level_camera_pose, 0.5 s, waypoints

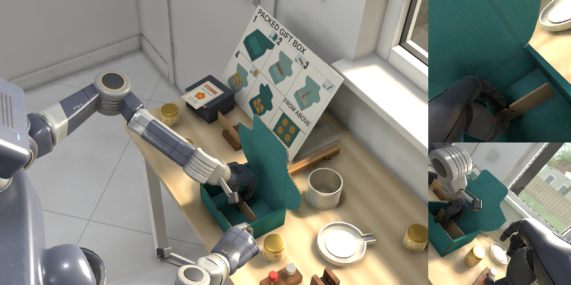R 45 1123 703, 28 89 37, 51 -46 72, 45, tips 13 5 121, 15 88 122, 6 44 74, -10 40 67, -21 39 60. L 54 1269 963, -1 100 5, -84 2 -54, 17, tips 15 -31 124, 24 -63 126, 6 -62 125, -10 -40 66, -21 -39 59. Base. Camera 2104, -1 74 68, 100 1 0
R511781426528589537551454572045t500500500i500500500m500500500r500500500l500500500 L513817491499600505416502446017t500500500i500500500m500500500r500500500l500500500 B500500500

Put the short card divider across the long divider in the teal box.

R511781425528589537551454572045r500500499 L513808491499600505416502446017t499500501
